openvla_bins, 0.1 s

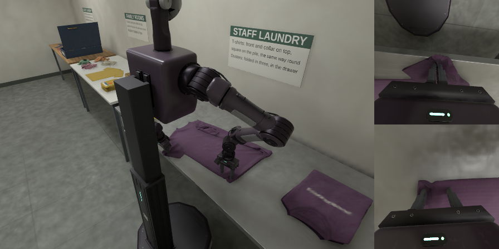R 219 273 1179, 4 84 54, -73 -34 59, 52. L -125 173 1369, 27 69 66, -63 -39 67, 3. Base. Camera 1693, -4 -84 -54

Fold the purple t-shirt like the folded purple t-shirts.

128 129 128 128 128 128 120 128 128 128 128 128 128 11 128 128 128
